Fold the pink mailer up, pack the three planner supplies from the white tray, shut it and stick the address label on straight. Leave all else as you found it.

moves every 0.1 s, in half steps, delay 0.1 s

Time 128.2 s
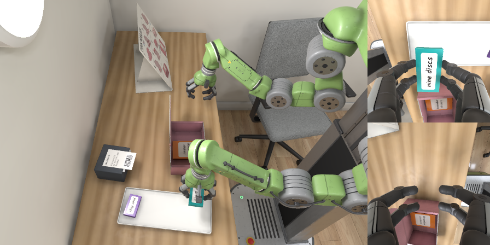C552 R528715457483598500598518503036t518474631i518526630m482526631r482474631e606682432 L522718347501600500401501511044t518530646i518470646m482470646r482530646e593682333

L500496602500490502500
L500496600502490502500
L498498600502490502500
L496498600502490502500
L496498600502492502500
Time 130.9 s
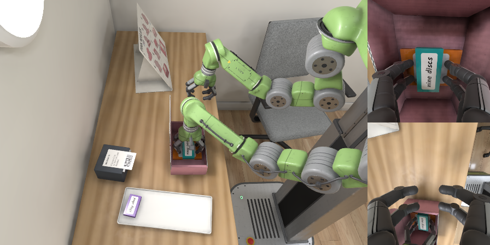C552 R528715457483598499598517503036t518474631i518526630m482526631r482474631e606682432 L517737402500600500400500497060t518538646i518462646m482462646r482538647e580688359

L508432499
L513418494t500503500i500497500m500497500r500503500
L514424463t500509500i500491500m500492500r500508500
L513442428t500513500i500487500m500487500r500513500
L511468406
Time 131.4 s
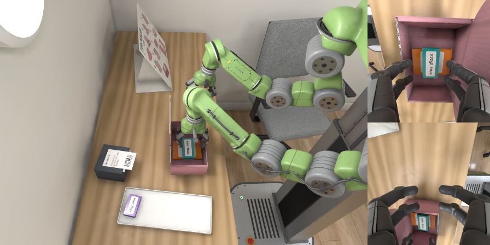C552 R528715457483598499598517503036t518474631i518526630m482526631r482474631e606682432 L519720397499600501400499497070t518544646i518457647m482457646r482543647e581684358

L508488397
L507498393r500502500
L505502395498502498500
L503502396498518500500
L501502394499538504500
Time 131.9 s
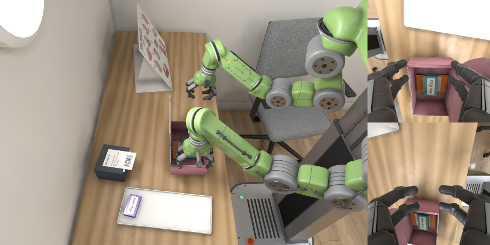C552 R528715457483598499598517503036t518474631i518526630m482526631r482474631e606682432 L521717368499600501400499503087t518551646i518449646m482449646r482551647e589684342

L499502394497552509500
L495502395498560511500
L480502402496564511500
L460502412496564513500
L434502437494562513500
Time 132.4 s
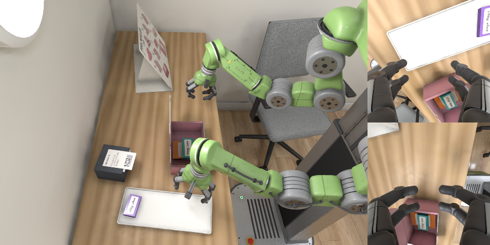C552 R528715457482598499598518503036t518474631i518526630m482526631r482474631e606682432 L517718344491600502414491549087t518551646i518449646m482449646r482551647e594685332

L414504461492560514500
L404504485492560514500
L400502500492560514500
L400500510491560516500
L403500512491560516500
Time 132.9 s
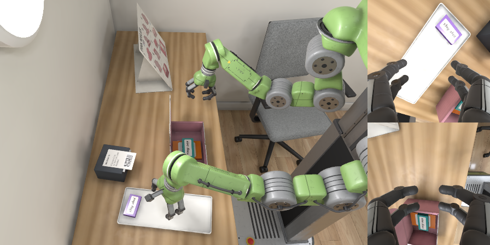C552 R528715457482598500598518503036t518474631i518526630m482526631r482474631e606682432 L490719337482598504460489591087t518551646i518449646m482449646r482551647e576680330

L403502512489560516500
L400502510487560519500
L401502512487560519500
L409500513487558517500
L445498508492536512500
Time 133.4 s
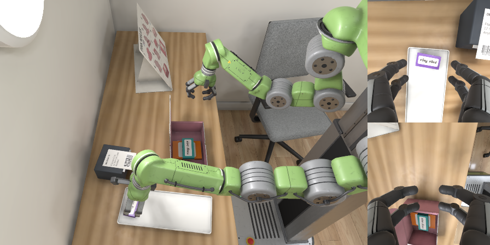C552 R528715457482598500598518503036t518474631i518526630m482526631r482474631e606682432 L466720340473596506511497599087t518551646i518449646m482449646r482551647e561670331

L483498505
L500498502501502504500
hold
hold
L504528501i500499500r500501500
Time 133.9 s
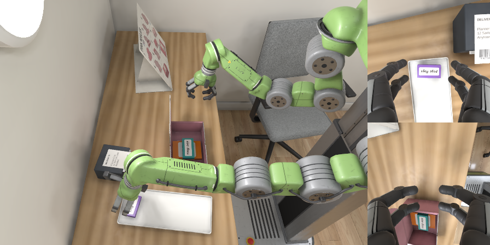C552 R528715457482598499598518503036t518474631i518526630m482526631r482474631e606682432 L460720340470595507522500598087t518551646i518449646m482449646r482551647e556665331

L504558501
L504570499
L502564498
L502552500
L504536499t500497500i500503500m500504500r500497500
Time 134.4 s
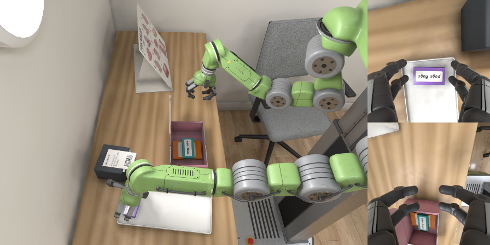C552 R528715457483598499598517503036t518474631i518526630m482526631r482474631e606682432 L461736340471595507521500598087t518551646i518448646m482449646r482552647e556668331

L502520500t500491500i500509500m500506500r500492500
L504512499t500490500i500511500r500489500
Lt500498500i500505500m500506500r500495500
Lt500501500i500504500m500501500r500499500
Lt500502500r500501500
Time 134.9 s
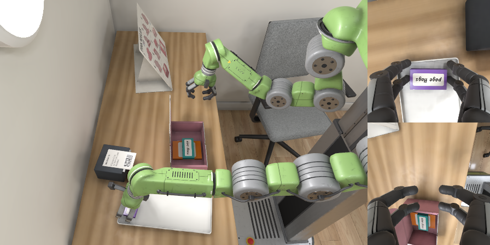C552 R528715457482598499598518503036t518474631i518526630m482526631r482474631e606682432 L460739341470595507521500598072t518545646i518457646m482453646r482547646e556669331

Lt500499500
Lt500496500
Li500506500m500507501r500493500
Lt500492500i500513499m500515500r500485500
Lt500488499i500520497m500523498r500477498
Lt500489499i500517497m500523498r500477498
L504494499t500505500i500490501m500505500r500494500
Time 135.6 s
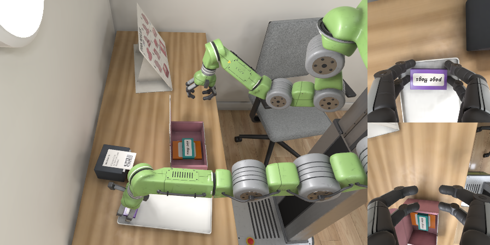C552 R528715457482598499598518503036t518474631i518526630m482526631r482474631e606682432 L460739341470595507521500598051t518536646i518469646m482455646r482546647e556669331

L504458499t500509501m500506500r500494500
L506414499r500493500
L522394498m500508500r500492500
L542404498500498500500i500497500m500509500r500490500
L573436499500494500500m500510500
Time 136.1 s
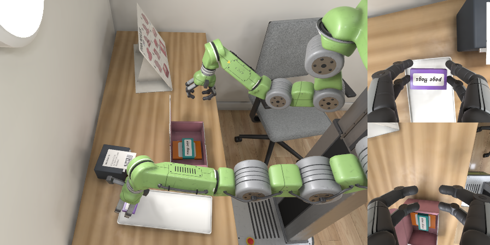C552 R528715457483598499598517503036t518474631i518526630m482526631r482474631e606682432 L462725340470595507521500598064t518541647i518460647m482454647r482546647e559669331

L597468499500492498500m500511500r500489500
L608490499500492498500m500512499r500488499
L609496498500492498500m500513499r500487499
L611500496499492496500m500514499r500486499
L611500498499492496500r500485499
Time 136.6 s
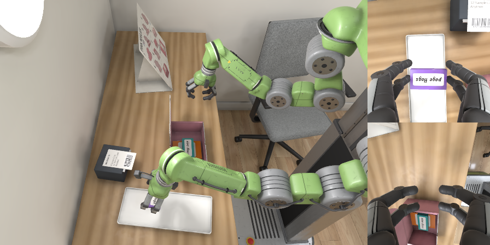C552 R528715457483598499598517503036t518474631i518526630m482526631r482474631e606682432 L489716340468595505514500599066t518541647i518459647m482455647r482545647e584684330

L611500504499492496500m500515499
L606500515499492496500m500516499r500484499
L587498543500490498500m500517498r500483498
L564498574500490498500r500482498
L534500596500492498500m500518498
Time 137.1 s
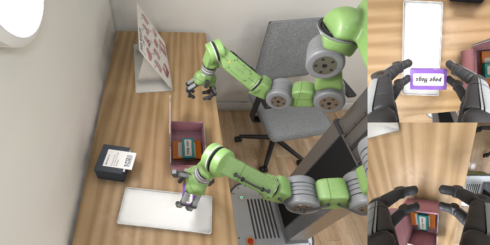C552 R528715457483598499598518503036t518474631i518526630m482526631r482474631e606682432 L513716344468595502507500600066t518541647i518459647m482455647r482545647e602690331

L511500606502492498500m500519498r500481498
L499500608502492498500m500520498r500480498
L497498608500492500500
L497498608500494500500m500521497r500479497
L497498608502496500500m500522497r500478497
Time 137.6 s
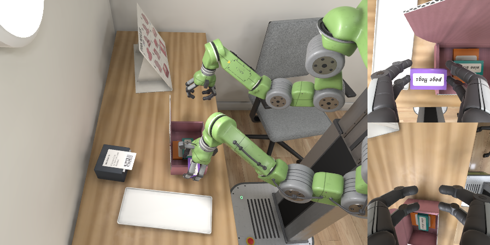C552 R528715457483598500598517503036t518474631i518526630m482526631r482474631e606682432 L517717372469595499499501600066t518541647i518459647m482455647r482545647e599689341

L497496608m500523497r500477497
L496502602502500502500
L490530579m500524497r500476497
L485556552m500525497r500475497
L490558522m500525496r500475496
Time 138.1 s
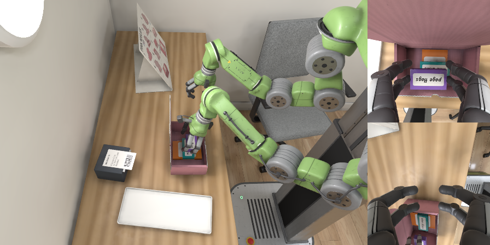C552 R528715457482598499598518503036t518474631i518526630m482526631r482474631e606682432 L515721400470595498497501600066t518541647i518459647m482455647r482545647e591685356

L497546505m500526496r500474496
L501534496m500527496r500473496
L501524496
L502514498m500528496r500472495
L502508498t500504500i500496500m500525497r500475496
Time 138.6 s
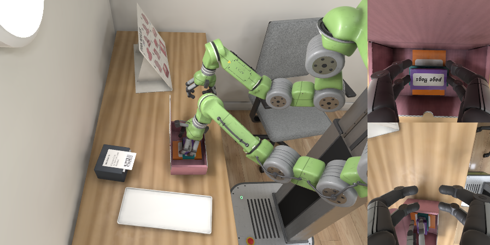C552 R528715457482598500598518503036t518474631i518526630m482526631r482474631e606682432 L513731402469595499497500600066t518541647i518459647m482455646r482545647e592688356

Lt500510500i500490500m500519498r500481498
L502498498t500512500i500487500m500514500r500486500
Li500490500m500513500r500487500
Lm500511501r500489501
Lm500510500r500490500
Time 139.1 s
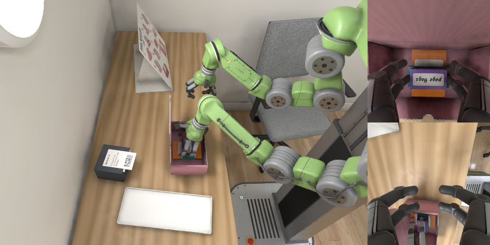C552 R528715457482598499598518503036t518474631i518526630m482526631r482474631e606682432 L513732402469595499497500600090t518553647i518447647m482455647r482545647e592689356

Lt500501500m500508500r500492500
Lm500507500r500494500
Lm500505500r500495500
Lm500503500r500497500
Lm500502500r500498500
Lm500501500r500499500
Lm500499500r500501500
Lm500498500r500502500
Lm500497500r500503500
Lm500496499r500504499
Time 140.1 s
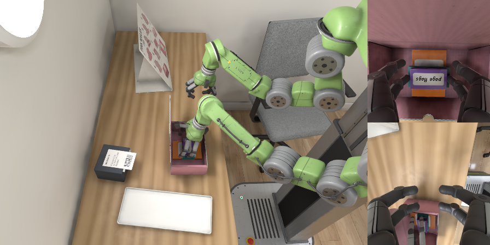C552 R528715457482598499598518503036t518474631i518526630m482526631r482474631e606682432 L513732402469595499497500600092t518554647i518446647m482452647r482548647e592689356

Lm500495499r500505499
R502488498e498490500 L502490498e498490500
R502474498e498474500 L502474498m500497500r500503500e498474500
R502458498e498460500 L502458498e498460500
R504448497e498454500 L504448499e498454502
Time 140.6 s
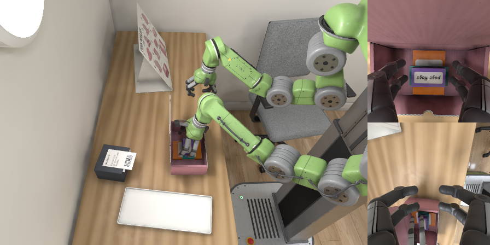C552 R528710457483598499598518503036t518474631i518526630m482526631r482474631e606677432 L513727402469595499497500600092t518554647i518446647m482447647r482554647e592684356

R504442497e496450501 L504442499e498450502
R502448500e496452501 L502448498e498452502
R502454500e498454500 L502454498e498454500
R502462498e500460500 L502462498e498456500
R502474498e500470500 L502474498e500466500
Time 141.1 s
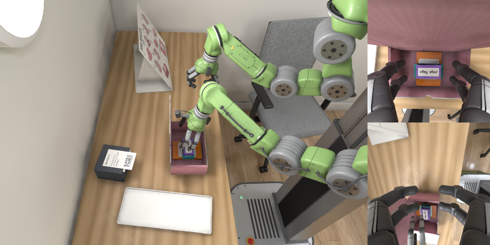C552 R528698457482598499598518503036t518474631i518526630m482526631r482474631e605667432 L513715402469595499497500600092t518554647i518446647m482446647r482554647e592674356

hold
hold
hold
hold
hold
B500497500
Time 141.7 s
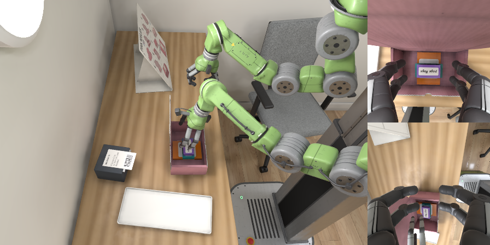C552 R528696457483598499598517503036t518474631i518526630m482526631r482474631e606663432 L513713402469595499497500600092t518554647i518446647m482446647r482554647e592670355

B499488500
B499475500
B498463501
B498455501
R502504512 B497453500
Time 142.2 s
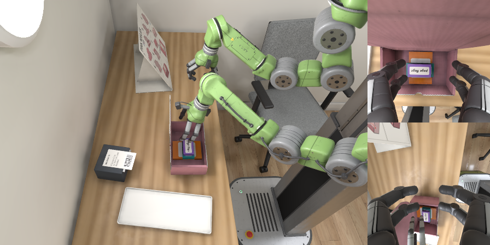C552 R528696470483598500598517504036t518474631i518526630m482526631r482474631e606663446 L513713416469595499497500600092t518554647i518446647m482446647r482554647e592670370

B498457500
B498465501
L502498487 B499477501
hold
hold
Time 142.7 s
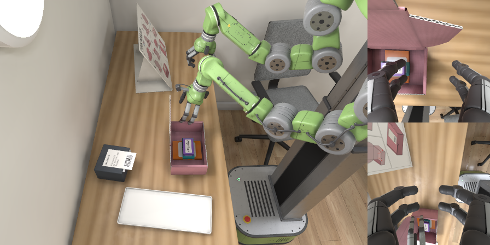C552 R528696488482598499598518504036t518474631i518526630m482526631r482474631e606663461 L513713433469595498497501600092t518554647i518446647m482446647r482554647e592670385

hold
hold
hold
hold
hold
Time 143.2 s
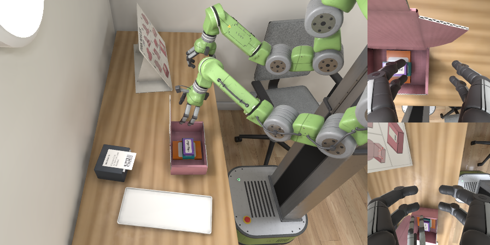C552 R528696486483598499598518504036t518474631i518526630m482526631r482474631e606663461 L513713432469595499497500600092t518554647i518446647m482446647r482554647e592670385

hold
hold
hold
hold
Lt500504500i500496500m500496500r500504500
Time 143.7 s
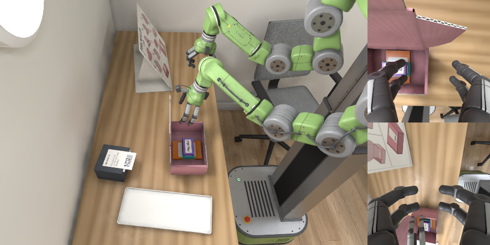C552 R528696486482598499598518504036t518474631i518526630m482526631r482474631e606663461 L513713431469595499497500600092t518554647i518446647m482446647r482554647e592670385

Lt500510501i500490501m500490501r500510501
Lt500516500i500484500m500484500r500516500
Lt500515500i500484500m500484500r500516500
Lt500510499
Lt500505499r500505499
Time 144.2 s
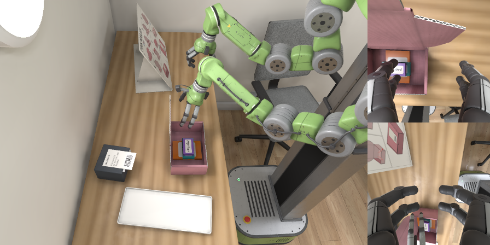C552 R528696487483598499598518504036t518474631i518526630m482526631r482474631e606663461 L513713432469595499497500600126t518571647i518428647m482428647r482572647e592670385

Li500499500m500499500
hold
R497500492500500498500 L503498491502496500500t500493500i500503500m500503500r500497500
R469508463495500495500 L507498460508484497500t500487500i500509499m500509499r500491500
R443518433492502489500 L509496427511472494500t500487500i500511499m500511499r500488500
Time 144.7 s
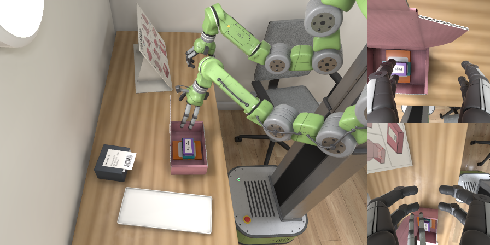C552 R526696485484599499599516504036t518474631i518526630m482526631r482474631e605663462 L514713430469595499495499600126t518570647i518428647m482428647r482572647e592670385

R431520421492502487500 L510496411515466491500t500491500i500510499m500510499r500488500
R431520419492502487500 L510496409515464491500t500494500i500511500m500511500r500489500
R431520419492502489500 L510496409513462492500t500496500i500512500m500512500r500488500
R433520421490502490500 L511496413510462490500t500496500i500513500m500512500r500488500
R433520423490502490500 L513496412510464490500t500495500i500512500m500512500r500488500
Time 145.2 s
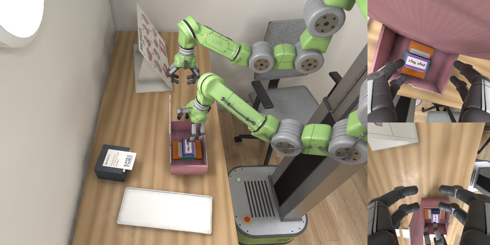C552 R506703462498600490600502501036t518474631i518526630m482526631r482474631e582660460 L516713405477597503460487591092t518556647i518448646m482448647r482552647e598675371

R439516430492502491500 L511496413510464490500t500493500i500512494m500512494r500488494
R464508456495502495500 L510498411510462488500t500492500i500512490m500512490r500488490
L512496410510462488500t500491500i500513485m500513485r500488485
L515496412508462488500t500491496i500511489m500511489r500489489
L513494412508464490500t500491492i500510493m500510493r500491493
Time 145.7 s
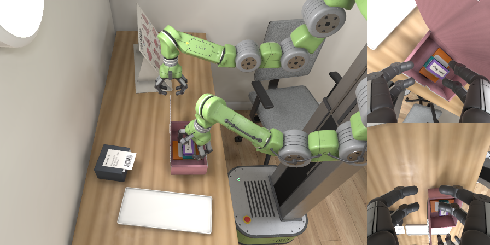C552 R498706452503599487600497500036t518474631i518526630m482526631r482474631e572657457 L519712384484598507433484573063t518546647i518467635m482466635r482534635e600676364

L511496413508464488500t500491489i500503498m500503498r500497498
L509496411506462489500t500488487i500503499m500503499r500497499
L509498411506462487500t500490491m500502500r500498500
L505496414506464487500t500493497i500501500m500501500r500499500
L488492421506464489500t500503505i500505499m500505499r500495499
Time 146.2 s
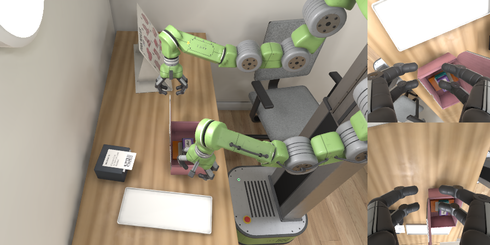C552 R498706453502599486600497500036t518474631i518526630m482526631r482474631e572658457 L521711361492599510411488544040t518529631i518473630m482473630r482527631e600675356

L468488435504464489500t500506503i500501500m500501500r500499500
R502498500 L442484460504462487500t500500498
L425480487504462487500
L415480503502464487500
L423480510500468490500t500498498m500499500
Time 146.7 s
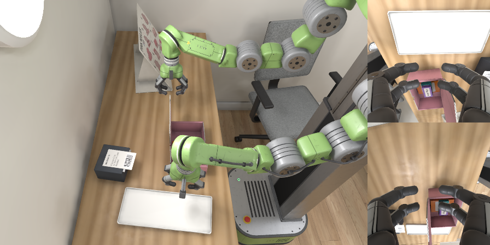C552 R498706452502599487600498500036t518474631i518526630m482526631r482474631e572658457 L505708349501599514400500507039t518529631i518475630m482475630r482525631e579665350

L455486508501480496500t500497499i500501500m500501500r500499500
Lt500497500i500499500m500499500r500501500
hold
Lr500501500
hold
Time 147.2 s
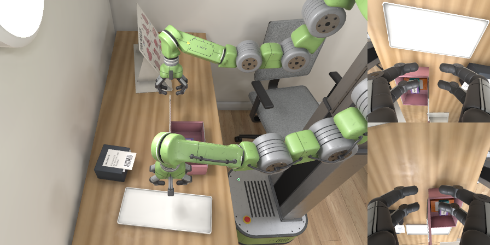C552 R498706452502599487600498500036t518474631i518526630m482526631r482474631e573658457 L500706350502599515400502498036t518526631i518474630m482474630r482526631e573662350

hold
R498502500 L498500502
L501500504
hold
hold
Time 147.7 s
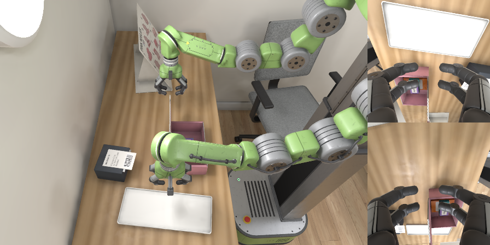C552 R497706453502599486600497500036t518474631i518526630m482526631r482474631e572658457 L499706351502599514400502499036t518526631i518474630m482474630r482526631e573662350

hold
R501498494t500502500m500499500r500501500 L503498504t500499500r500499500
R502498467t500503500i500499500 L502500532i500501500m500501500
R503498438t500505499i500495499m500495498r500505498 L499500565t500497499i500504499m500504499r500496499
R505500424500500502500t500504500i500495500m500495500r500505500 L500498579498502500500t500498500i500502500m500502500r500498500
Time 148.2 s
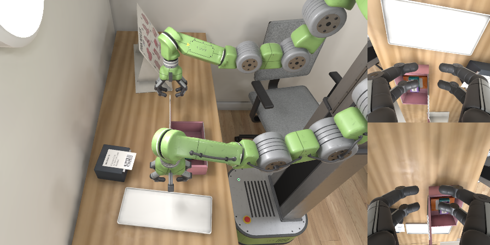C552 R497706448502599487600497500033t518476631i518526630m482525631r482475631e572658456 L499706355502599514400502498035t518525631i518474630m482474630r482525631e573662351

R505498426t500503500m500495500r500505500 L501496575t500496500i500504500m500505500r500495500
R504498453i500496501m500496501r500504501 L503496548i500504501m500504501r500495501
Rt500502500i500496500m500495500r500505500 L503498518502500502500t500497500m500504500r500495500
Rt500502500i500495500m500495500r500505500 Lt500497500i500505500m500505500r500495500
Rt500503500i500495500m500495500r500505500 Lt500497500i500505500m500505500r500495500
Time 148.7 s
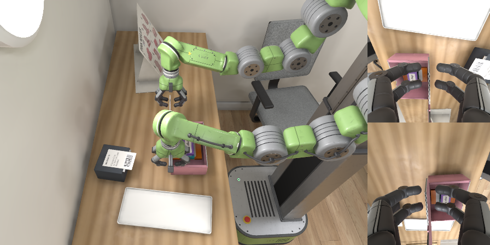C552 R498706435502599487600498500022t518481630i518519630m482518631r482482631e572659450 L499706368501599514400501499025t518520631i518479631m482480631r482519631e573663357

Rt500503500i500495500m500495500r500505500 Lt500497500i500505500m500505500r500495500
Rt500504500i500495500m500495500r500505500 Lt500497500i500505500m500505500r500495500
Rt500504500i500495500m500495500r500505500 Lt500497500i500505500m500505500r500495500
R504498499500502500500t500504500i500495500m500495500r500505500 L504498499500498500500t500496500i500505500m500505500r500495500
R508498499500518500500t500504500i500495500m500495500r500505500 L508498501500482500500t500496500i500505500m500505500r500495500
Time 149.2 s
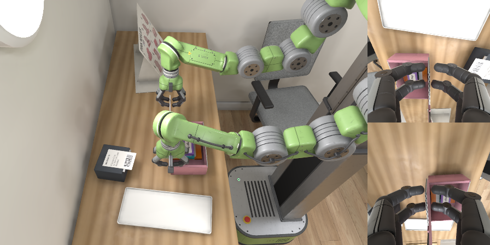C552 R498706435502599487600498499009t518486631i518511631m482510631r482489631e573659450 L499706368501599514400501499012t518515631i518487631m482488631r482511631e574663357

R514498500500536502500t500504500i500495500m500495500r500505500 L513498502500466500500t500496500i500505500m500505500r500495500
R518498499500544502500t500504500i500495500m500495500r500505500 L516498501498458500500t500496500i500505500m500505500r500495500
R518498497500546502500t500500499i500499499m500498498r500502498 L517498503498456500500t500496500i500505500m500505500r500499500
R517500495500546502500t500502497i500496497m500493495r500505496 L517498503500458502500t500499499i500501499m500502499r500498499
R517500495500544502500t500505495i500493494m500489492r500509493 L515500505500458502500t500497497i500503497m500506496r500495496
